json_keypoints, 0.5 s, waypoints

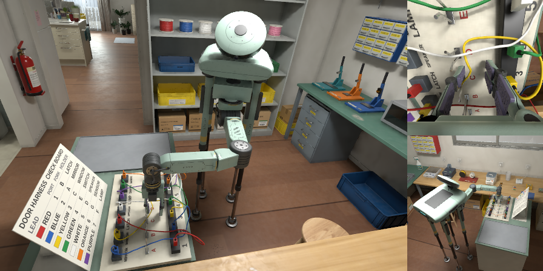R 743 -263 51, 0 0 -100, -24 97 0, 43. Base. Camera 1381 -20 861, -84 -8 -54, -14 99 7
{"arm": {"points": [742.3, -263.3, 170.8, 750.1, -293.8, 50.9, 735.3, -232.9, 50.8]}, "base": [0.0, 0.0, 0.000]}

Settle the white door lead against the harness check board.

{"arm": {"points": [724.5, -273.7, 229.1, 729.8, -289.9, 109.1, 719.1, -256.8, 109.2]}, "base": [-0.2, -0.1, 0.000]}
